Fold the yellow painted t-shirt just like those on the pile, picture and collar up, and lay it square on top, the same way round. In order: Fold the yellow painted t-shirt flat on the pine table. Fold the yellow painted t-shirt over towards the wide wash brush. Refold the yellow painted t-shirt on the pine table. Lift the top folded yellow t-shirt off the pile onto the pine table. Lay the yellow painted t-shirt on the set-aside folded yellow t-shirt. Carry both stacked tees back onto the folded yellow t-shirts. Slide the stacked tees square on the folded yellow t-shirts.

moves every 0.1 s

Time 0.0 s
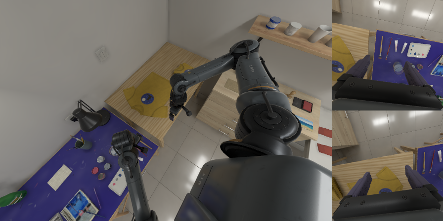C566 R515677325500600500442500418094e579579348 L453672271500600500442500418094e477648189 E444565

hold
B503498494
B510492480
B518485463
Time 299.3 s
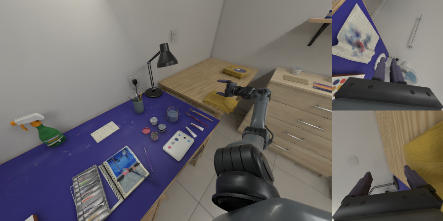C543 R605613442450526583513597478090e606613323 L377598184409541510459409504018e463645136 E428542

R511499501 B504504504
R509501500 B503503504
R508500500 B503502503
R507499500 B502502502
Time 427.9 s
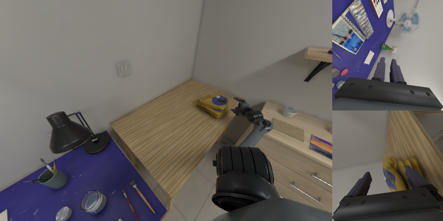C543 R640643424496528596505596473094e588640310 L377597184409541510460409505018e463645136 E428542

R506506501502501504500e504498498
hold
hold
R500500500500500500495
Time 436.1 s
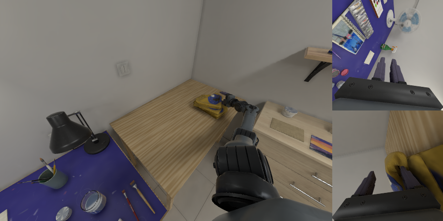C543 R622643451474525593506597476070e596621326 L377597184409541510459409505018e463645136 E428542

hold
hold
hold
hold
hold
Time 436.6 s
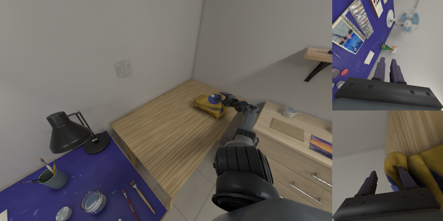C543 R622643451474525593506597476060e596621326 L377597184409541510459409505018e463645136 E428542

R500500500500500500488
hold
hold
hold
R500500500500500500488
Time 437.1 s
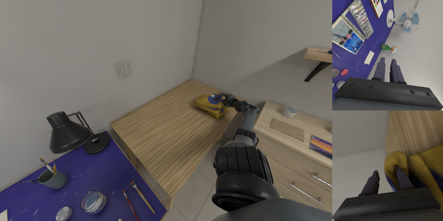C543 R622643451474525593506597476048e596621326 L377597184409541510460409505018e463645136 E428542

hold
hold
hold
R500500500501500500490
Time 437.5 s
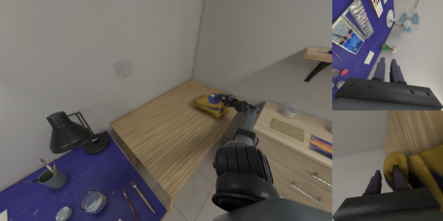C543 R622643451474524594506597476029e596621326 L377597184409541510459409505018e463645136 E428542

hold
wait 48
R500500500500500500490
R500500500500500500490
R500500500500500500490
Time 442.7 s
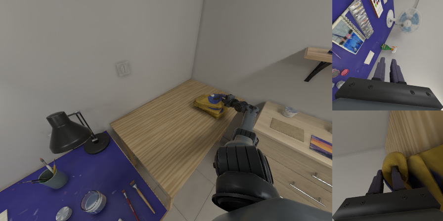C543 R622643451474524594506597477025e596621326 L377597184409541510460409505018e463645136 E428542

hold
hold
hold
R500500500500500500493
hold
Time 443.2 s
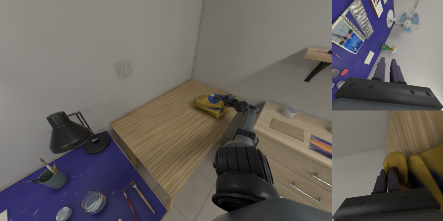C543 R622643451474524594506597477010e596621326 L377597184409541510460409505018e463645136 E428542

hold
hold
R500499500500500500495
R500499500500500500495
R500500500
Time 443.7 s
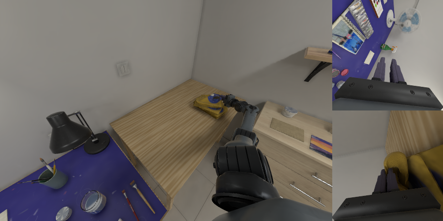C543 R622642451474524594506597477008e596621326 L377597184409541510460409505018e463645136 E428542

hold
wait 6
R499498500499500497500
R498495501499500494500
R498494501499500493500
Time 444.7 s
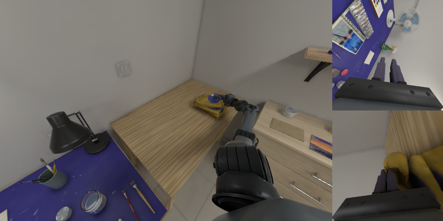C543 R622642451475525593509597476008e596622326 L377597184409541510459409504018e463645136 E428542

R498495500499500492500
R498494500499501492500
R497494501499501492500
R496493501499500491500
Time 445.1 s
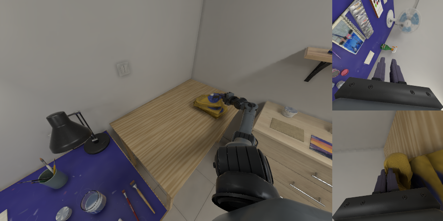C543 R621639451480530593522594474008e595624324 L377597184409541510460409505018e463645136 E428542

R497492501499500491500
R497492501499500491500
R497492500499500490500e498504498
R497491500499501489500
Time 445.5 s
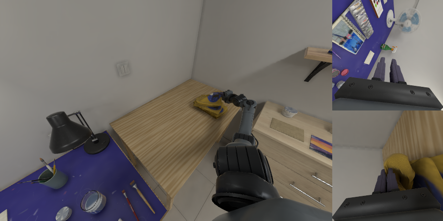C543 R619635451485535592536589472008e595626323 L377597184409541510459409505018e463645136 E428542

R496491501499501489500
R495491502499500489500
R496490501499500489500
R495489501498501490500
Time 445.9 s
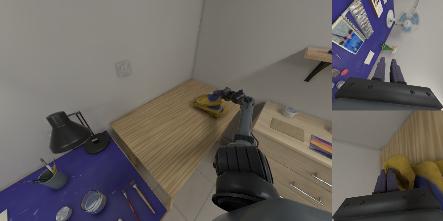C543 R618632452491538592548583471008e596626321 L377597184409541510460409505018e463645136 E428542

R494489501497501490500
R493489502496501490500
R494488502495501491500
R494487502494502491500
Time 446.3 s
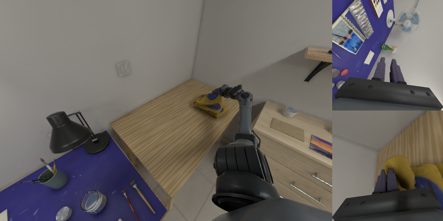C543 R615626453499545589560571464007e598624322 L377597184409541510460409505018e463645136 E428542

R493486502494502490500
R492487502494501490500
R492486501495501491500
R492486501495502491500
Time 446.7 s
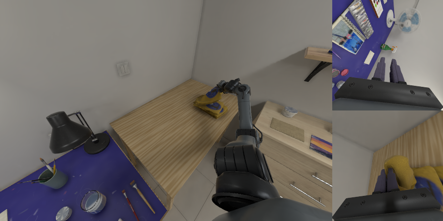C543 R612621453507552585568560458007e600618325 L377597184409541510460409505018e463645136 E428542

R491487501494502490500
R491486502494502490500e497487513
R491485502494501490500
R491486501494501491500
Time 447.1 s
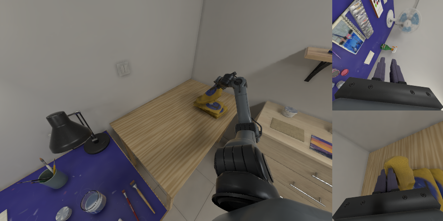C543 R608614454519558579575544451007e599612331 L377597184409541510459409504018e463645136 E428542

R492486500495502493500
R492487500495502493500
R491487500495502493500
R491487500495502493500
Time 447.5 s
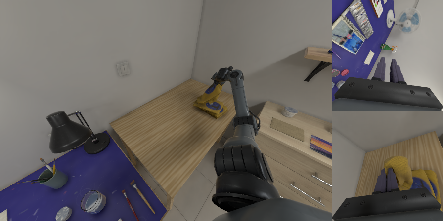C543 R604608454527561574578531446007e597606336 L377597184409541510460409505018e462645136 E428542

R492487499495502493500
R493488499495501494500
R493488499496501494500
R493489498496502493500
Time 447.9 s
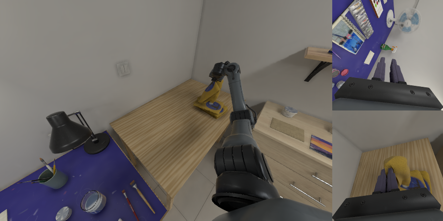C543 R600602454535563569579519442007e593601341 L377597184409541510460409505018e462645136 E428542

R493490498495502493500
R494490498495502494500
R495490498496502495500
R496491497497501496500
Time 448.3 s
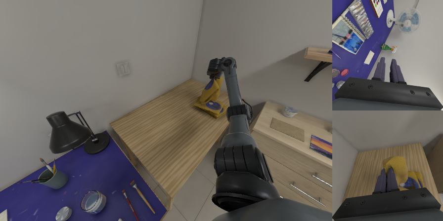C543 R598598453543564564579508439007e589597346 L377597184409541510460409505018e462645136 E428542

R497492497497501497500
R497492497498502497500
R496492497498502497500e491499506
R497493496497502497500e489501506
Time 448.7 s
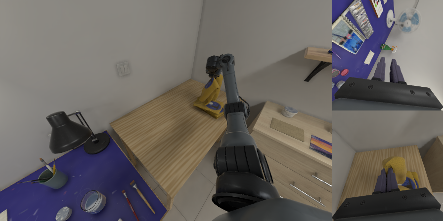C543 R596595452546564561578503437007e585595348 L377597184409541510460409505018e463645136 E428542

R498494496497501497500e491500505
R498494497498501497500e493499504
R499494497498502497500e492500504
R499494497498502498500
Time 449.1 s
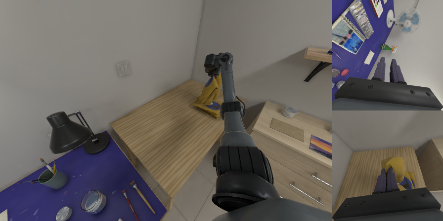C543 R595592450551564557576497435007e581595350 L377597184409541510459409505018e463645135 E428542

R498495497498501498500
R499495497499501498500
R499495497499501498500e495504501
R499495497498501498500e494505501
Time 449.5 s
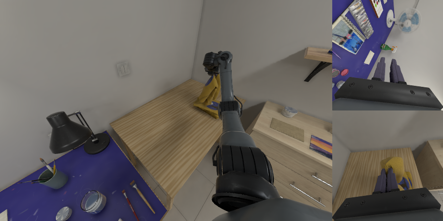C543 R595590448553564555575494434007e579595352 L377597184409541510459409505018e463645136 E428542

R499497497498501498500
R499498498
hold
hold
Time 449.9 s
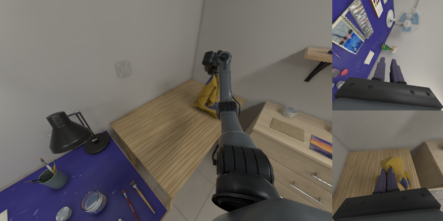C543 R594589447555564554575491434007e577596352 L377597184409541510460409505018e463645136 E428542

hold
hold
hold
hold
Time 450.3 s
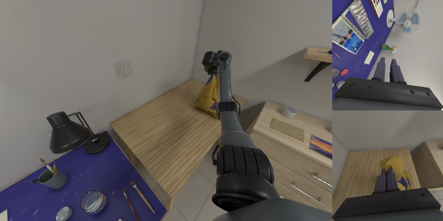C543 R594589448555564554575491434007e577596352 L377597184409541510460409505018e463645136 E428542

hold
hold
hold
hold
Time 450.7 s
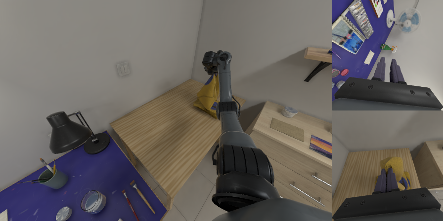C543 R594589448555564554575491434007e577596352 L377597184409541510460409505018e463645136 E428542

hold
hold
hold
hold
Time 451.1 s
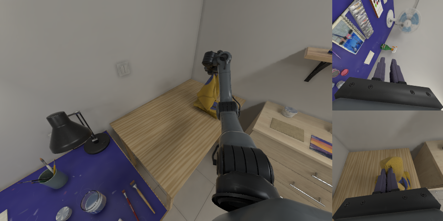C543 R594589448555564554575491434007e577596352 L377597184409541510459409505018e463645136 E428542

hold
hold
hold
hold
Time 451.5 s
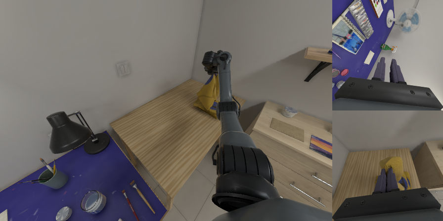C543 R594589448555564554575491434007e577596352 L377597184409541510460409505018e463645136 E428542

hold
hold
hold
hold
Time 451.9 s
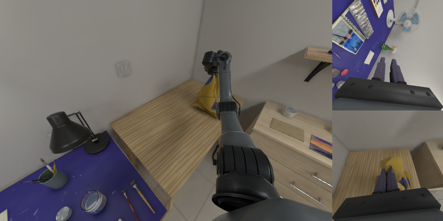C543 R594589448555564554575491434007e577596352 L377597184409541510460409505018e463645136 E428542

hold
hold
hold
hold
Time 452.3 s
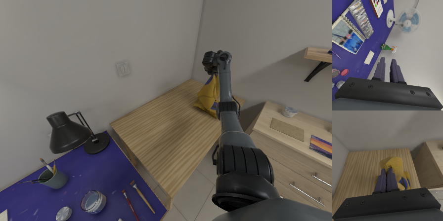C543 R594589448555564554575491434007e577596352 L377597184409541510460409505018e463645136 E428542

hold
hold
hold
hold
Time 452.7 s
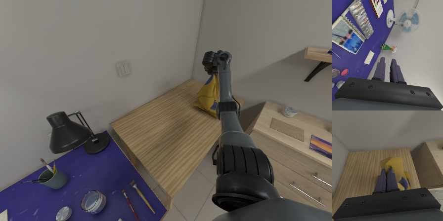C543 R594589448555564554575491434007e577596352 L377597184409541510460409505018e463645136 E428542

hold
hold
hold
hold
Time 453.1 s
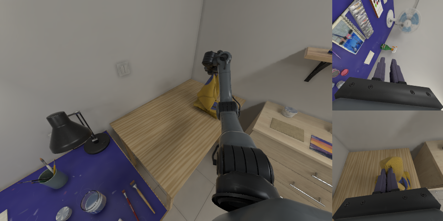C543 R594589448555564554575491434007e577596352 L377597184409541510460409505018e463645136 E428542

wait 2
R501498500
R501496500
R501495500500499500500e500501500
R500495500e501503500
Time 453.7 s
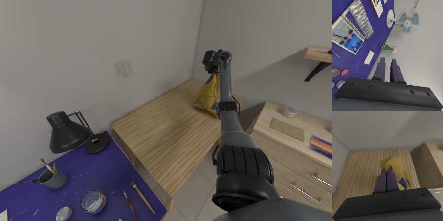C543 R595588448555564554575491434007e577596352 L377597184409541510460409505018e463645136 E428542

R500495500
R501494500500499499500
R501494500
R500494500
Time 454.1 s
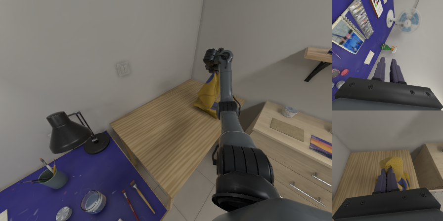C543 R595585447554564555576491435007e577596352 L377597184409541510460409505018e463645136 E428542

R499494500500499500500
R498494500
R498493500
R497493500500499500500
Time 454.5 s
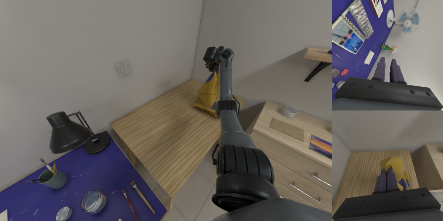C543 R594582447554564555576491436007e576594353 L377597184409541510459409505018e463645136 E428542

R496494500
R495494500499499500500
R493494501499498500500
R491494501500497500500
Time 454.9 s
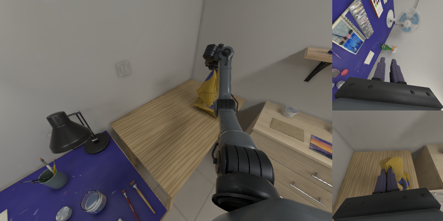C543 R592580448552564556578491438007e574593354 L377597184409541510460409505018e463645136 E428542

R490495500500496500500
R489496500500495500500
R487496501500495500500
R485496501500495499500
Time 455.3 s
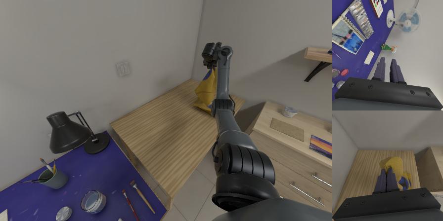C543 R587578448548564560582491443007e570594355 L377597184409541510459409505018e463645136 E428542

R483496501500495499500
R482497502500494500500
R481497502500494500500
R481497502500495500500
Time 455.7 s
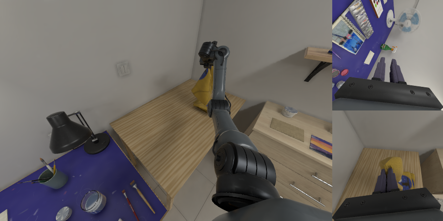C543 R579576449543564564586491451007e566596356 L377597184409541510460409505018e463645135 E428542

R480498502500495500500
R479499502500494500500
R479500502500493500500
R479500502500493500500
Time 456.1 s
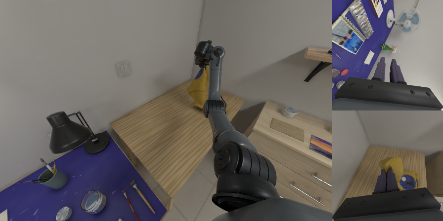C543 R570576450537564567590491458007e561597356 L377597184409541510460409505018e463645135 E428542

R479501503500492500500
R479501503500492500500
R479501502500492500500
R479501503500492500500
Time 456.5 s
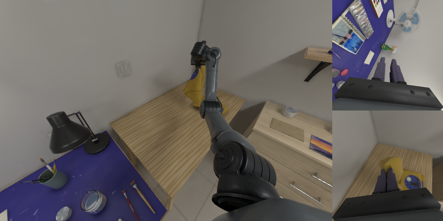C543 R562576451530564571594491468007e557598357 L377597184409541510460409505018e463645135 E428542

R480502503500493500500
R481502503500493500500
R481502503500493500500
R481502503500493500500
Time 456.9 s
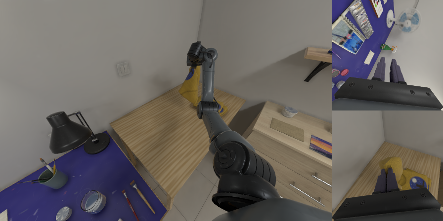C543 R552577453521564574597491480007e553599357 L377597184409541510460409505018e463645135 E428542

R483502503500493500500
R484502503500493501500
R485502502500494501500
R486502502500494500500
